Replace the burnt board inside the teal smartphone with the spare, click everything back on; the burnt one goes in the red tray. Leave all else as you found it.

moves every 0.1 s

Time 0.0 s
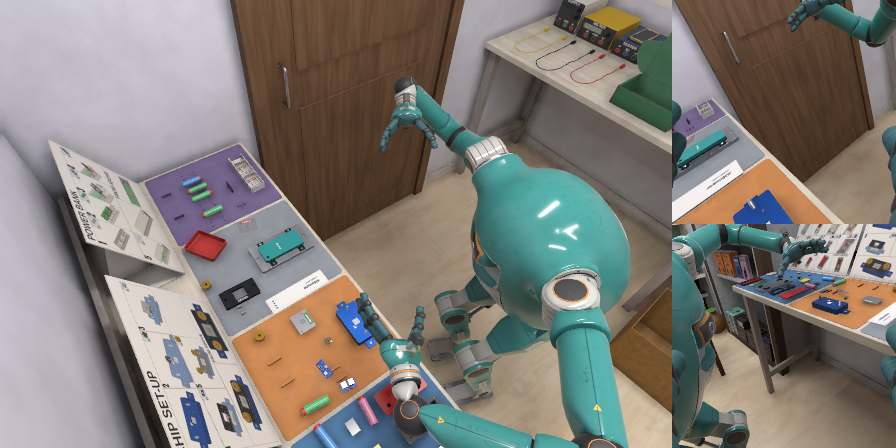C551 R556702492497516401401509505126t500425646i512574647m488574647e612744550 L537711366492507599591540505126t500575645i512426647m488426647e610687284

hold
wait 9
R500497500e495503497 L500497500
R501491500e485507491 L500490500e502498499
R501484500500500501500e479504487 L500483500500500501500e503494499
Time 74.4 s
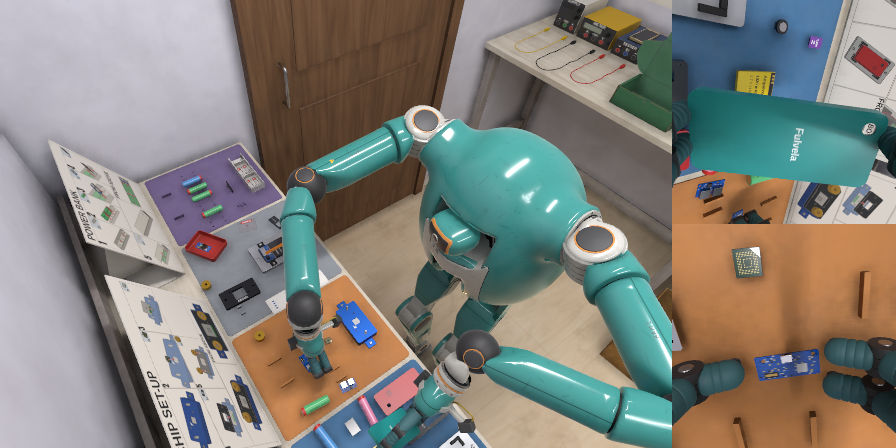C551 R491746350500600499556499417046t500468630i512531630m488531630e487677425 L536717303450578464444439444120t500570645i512434647m488432647e633661292

R500500500500492500500
R500502500500496500500
hold
hold
hold
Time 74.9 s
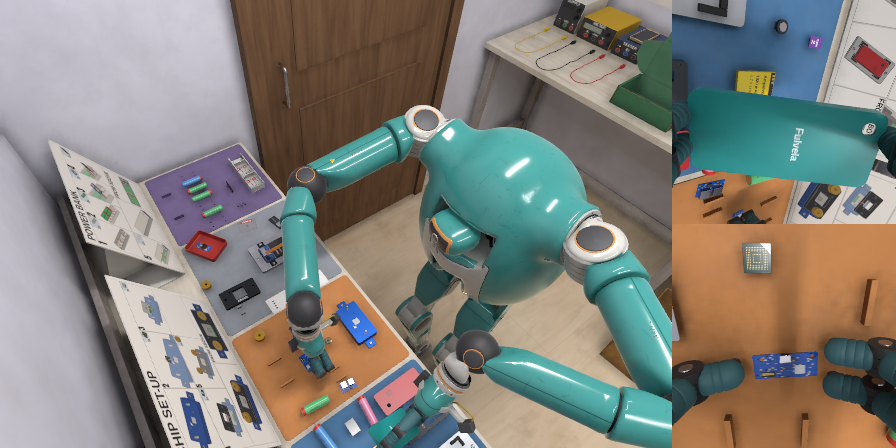C551 R491747350500600499562499422046t500468630i512531630m488531630e488676425 L536717302450578464444439444120t500570645i512434647m488432647e633661292

Li500509502
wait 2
R499501499500499500500
R497503497
R496506496
R496508497
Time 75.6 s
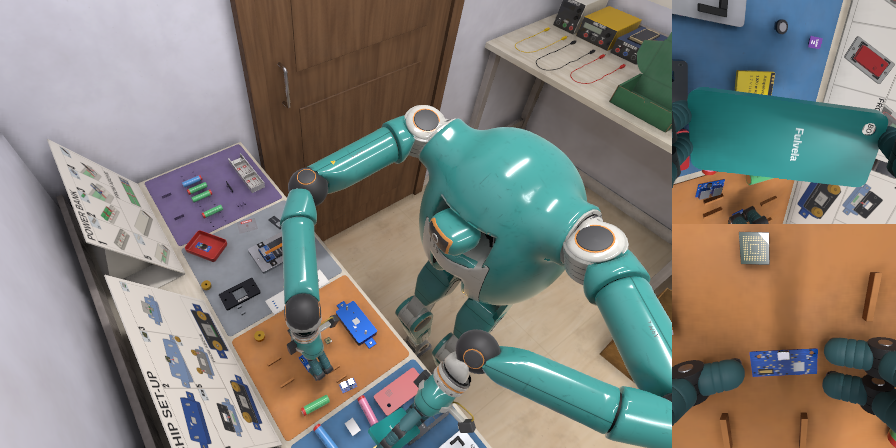C551 R490748349501600499563499422046t500468630i512531630m488531630e488677424 L536717302450578464444438444120t500570645i512434647m488432647e633661292

R497508499
R499507500
R500505500
R500503499
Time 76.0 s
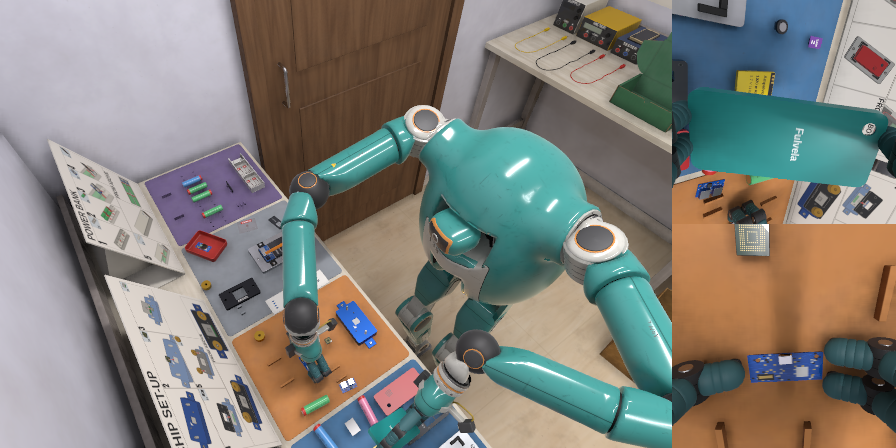C551 R489751349500600499563499422045t500468629i512531630m488531630e489679423 L536717303450578464444438444120t500570645i512434647m488432647e633661292

hold
hold
Rt500507500i500496500m500496500
Rm500495500
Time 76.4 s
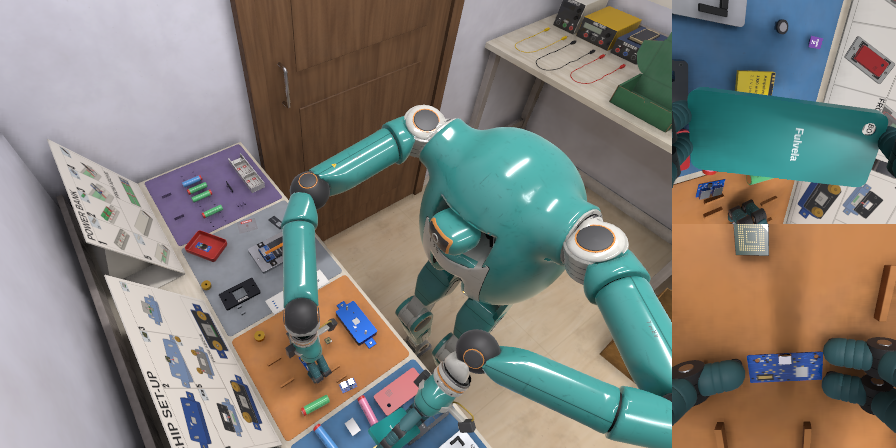C551 R489751348500600499563499422042t500470629i512530630m488529630e489679423 L536717303450578464444439444120t500570645i512434647m488432647e633661292

Ri500495500
Ri500496501m500495501
Rt500499500i500499500m500499500
Rt500502499i500498499m500498499
Rt500503499
Rt500504499i500498499m500498499
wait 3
R500500500
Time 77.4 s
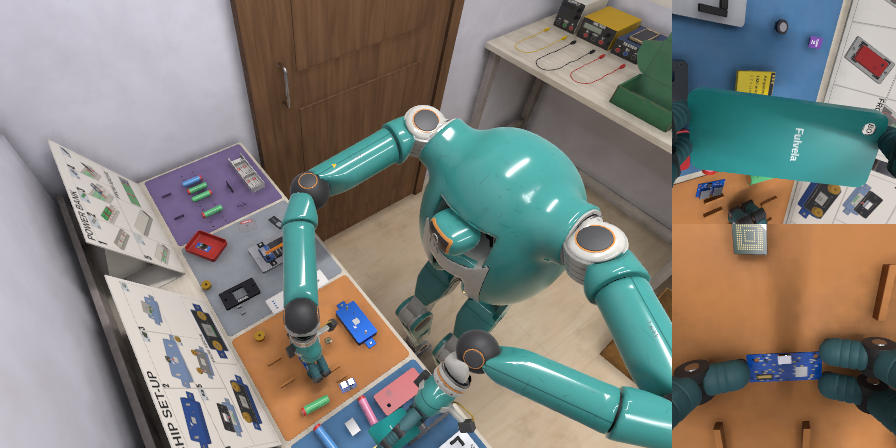C551 R489751348500600499563499422039t500471629i512528630m488528630e489679423 L536717303450578464444438444120t500570645i512434647m488432647e633661292

R500497500
R500493500
R500486500
R501481501
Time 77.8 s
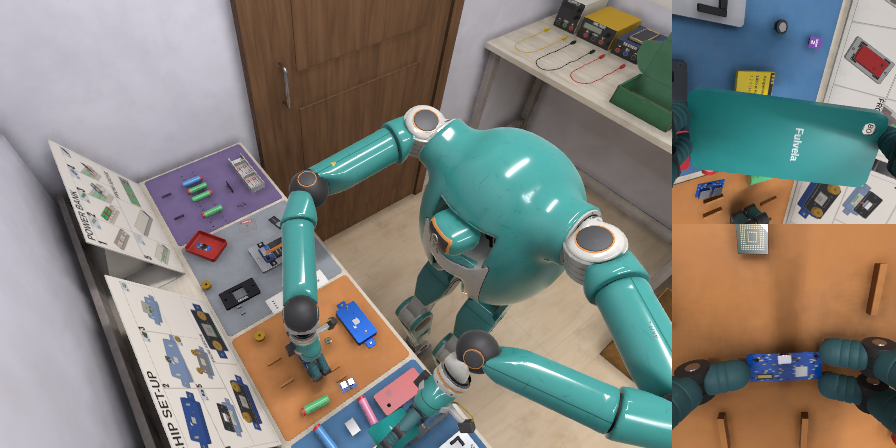C551 R489747348500600498563499422039t500472629i512528630m488528630e489677423 L536717302450578464444438444120t500570645i512434647m488432647e633661292

R502478502
R503476503500499500500 Lt500487504i500508502m500510503
R508475509
R514476515e492484514
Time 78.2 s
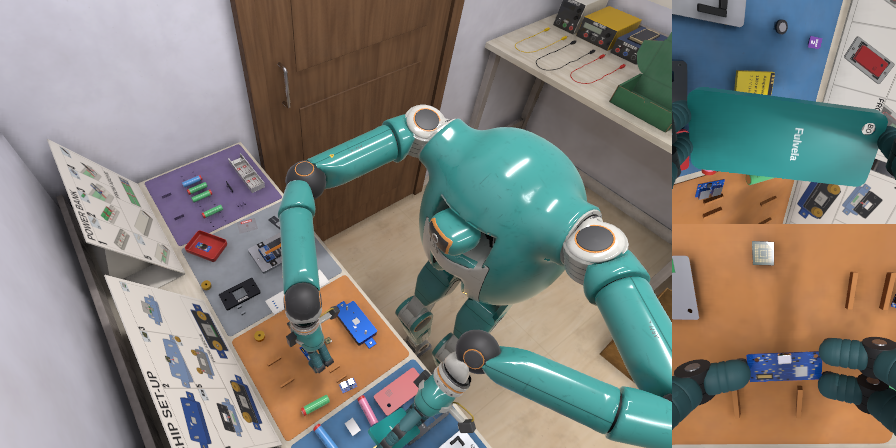C551 R491737350500600498564499423039t500472629i512528630m488528630e486672426 L536717302450578464444438444120t500570645i512434647m488432647e633661292

R520479521501499499500e491484518
R524483526
R527487529501499499500
R528490530500498500500
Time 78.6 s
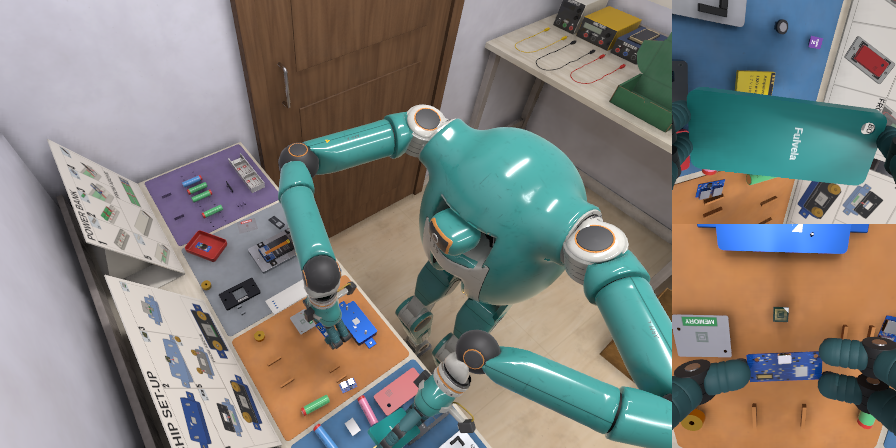C551 R500730360501600499564499424039t500472629i512528630m488528630e482666435 L536717302450578464444439444120t500570646i512434647m488432647e633661292

R529494531
R528497530501499499500
R524500526501499499500
R519503521501499499500e497497509
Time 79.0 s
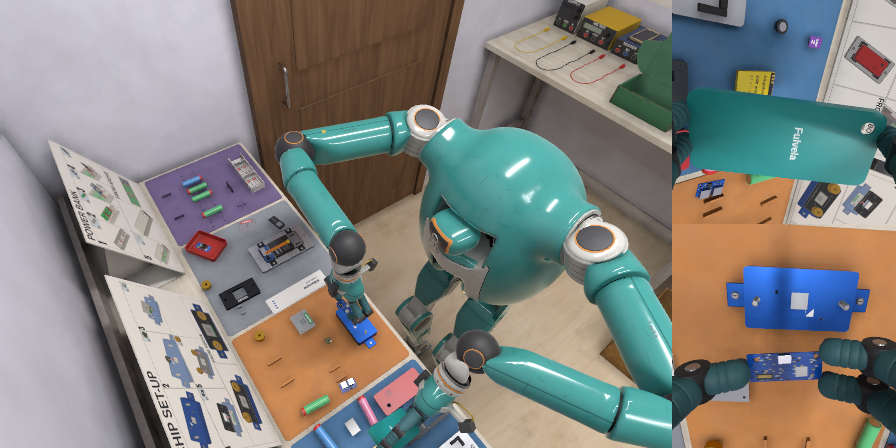C551 R513727375501600499566499425039t500472629i512528630m488528630e480665443 L536717303450578464444438444120t500570646i512434647m488432647e633661292

R513503514501499499500
R508502508
R503501503
hold
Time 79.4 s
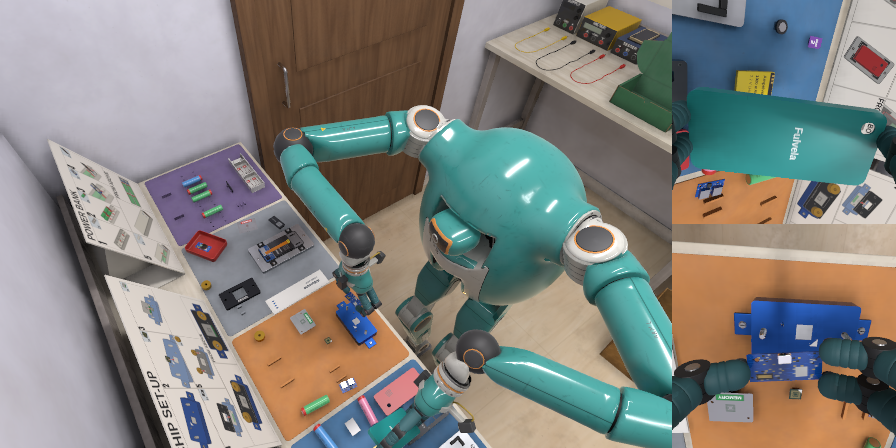C551 R517728379501600499567499426039t500472629i512528630m488528630e479665445 L536717302450578464444438444120t500570646i512434647m488432647e633661292

R500501500
hold
hold
B500497499
B500493498
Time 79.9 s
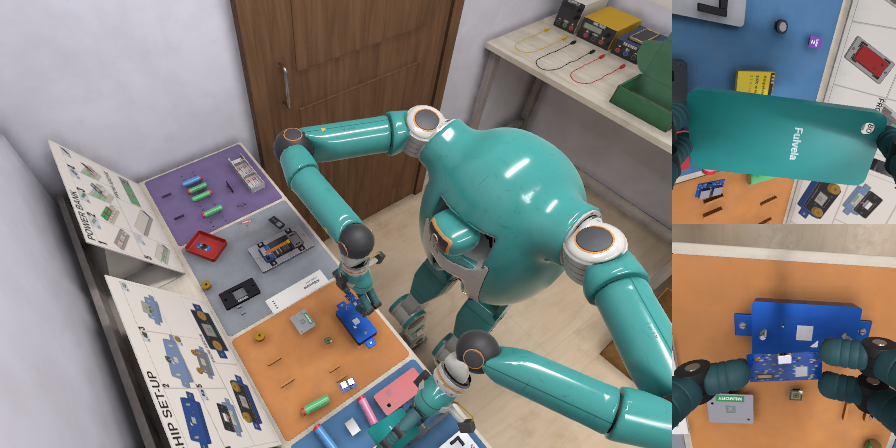C551 R517728379501600500567499426039t500472629i512528630m488528630e479665445 L536717303450578464444438444120t500570646i512434647m488432647e632661293

B500488497
B499484496
B499480495
B499476494
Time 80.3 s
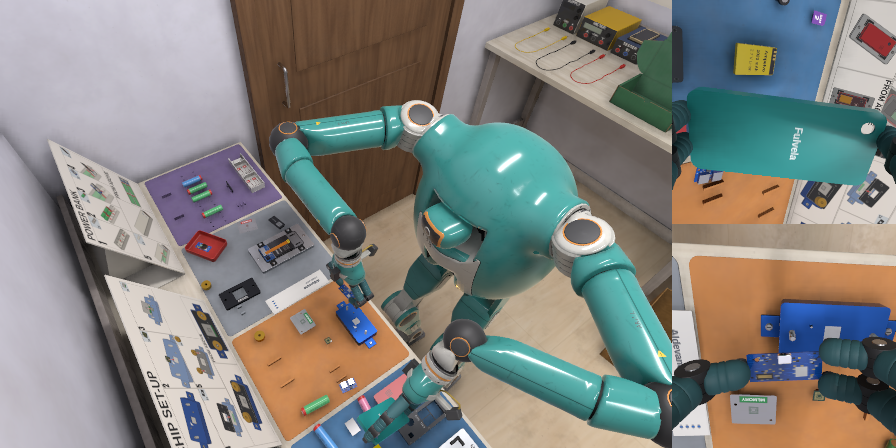C551 R512728386501600500566499425039t500472629i512528630m488528630e475665452 L531717309449578465444439445120t500570646i512434647m488432647e627661298

B500472493
B499469492
B499467492
B499465491
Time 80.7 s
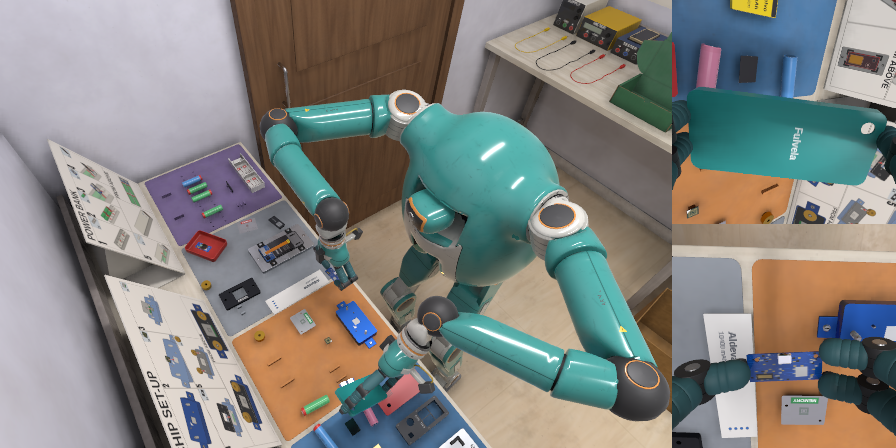C551 R503728399501600500564499423039t500472629i512528630m488528630e467665466 L520717322448579466442439446120t500570646i512434647m488432647e616661308

B499464491
B499464491
B499464491
B499465491
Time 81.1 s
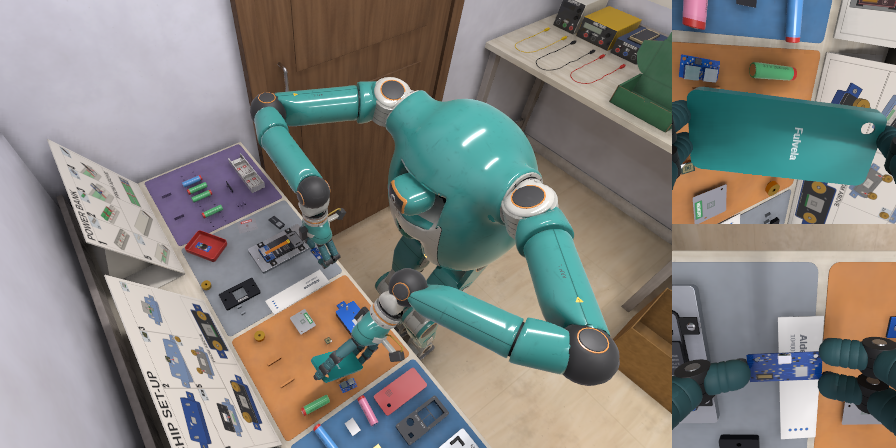C551 R494728413501600500562499422039t500472629i512528630m488528630e459665482 L509717335448578467441439448120t500570646i512434647m488432647e602661320

B499466491
Lt500488502i500510502 B499468492
B499470492
B499473493
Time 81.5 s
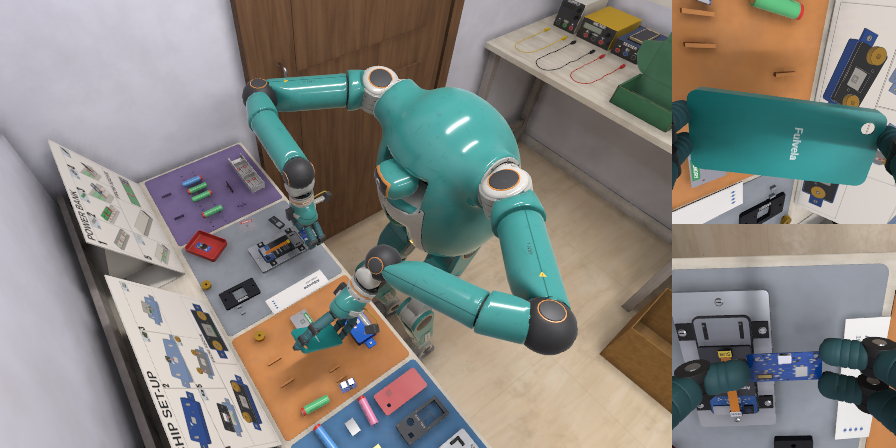C551 R484728429501600499560499420039t500472629i512528630m488528630e452665498 L496717351447578468439439450120t500570645i512434647m488432647e591661332

B499477494
B499481495
B500485496
B500490498
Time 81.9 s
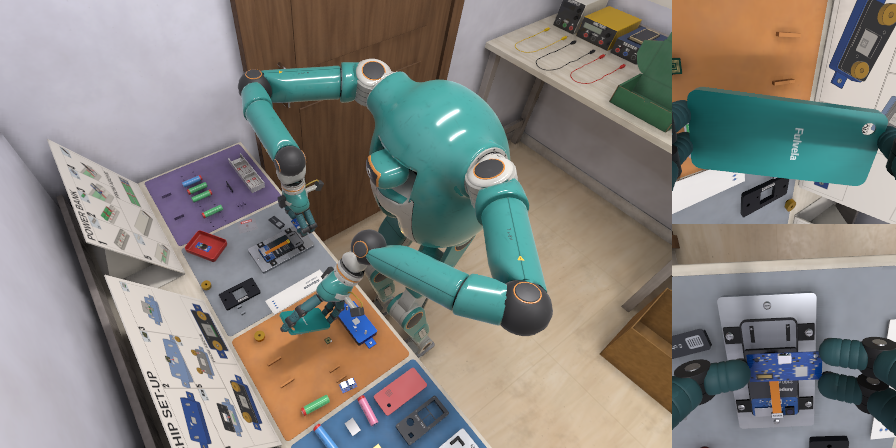C551 R479728438501600499559499419039t500472629i512528630m488528630e448665507 L490717359446578469439438451120t500570645i512434647m488432647e584661339

B500494499
hold
hold
hold
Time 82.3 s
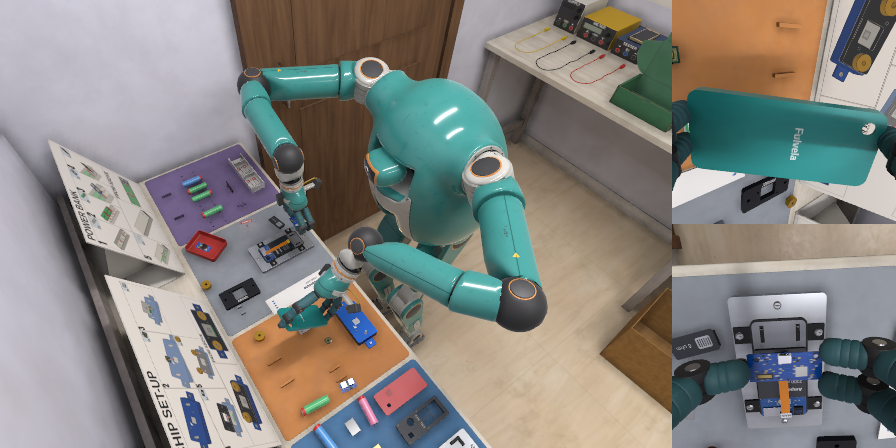C551 R478728440501600499558499419039t500472629i512528630m488528630e447665509 L489717361446578469438438451120t500570645i512434647m488432647e583661341

hold
hold
R499504500
R499509499
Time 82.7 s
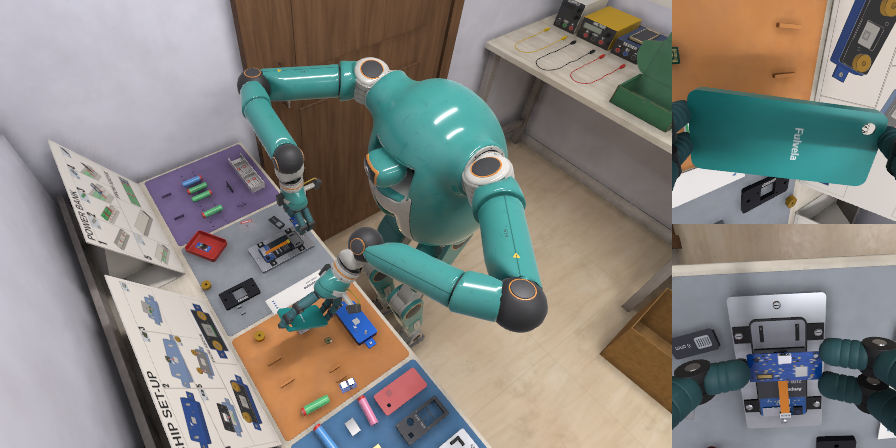C551 R478728440501600499558499419039t500472629i512528630m488528630e447665509 L489717361446578469438438451120t500570645i512434647m488432647e583661341

R498516499
R496522499
R496526499500499500500
R497525499
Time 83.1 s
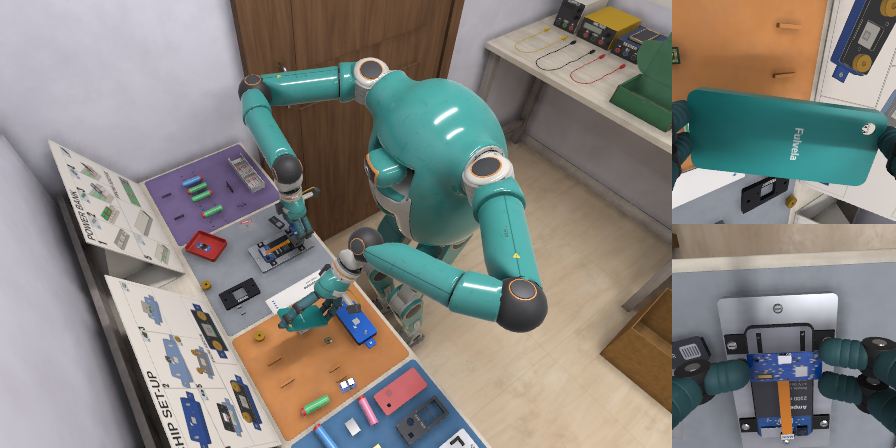C551 R476738439502600500559499419039t500472629i512528630m488528630e447671508 L489717361446578469438439451120t500570645i512434647m488432647e583661341

R499519499
R499513499
R499507500
R500503500
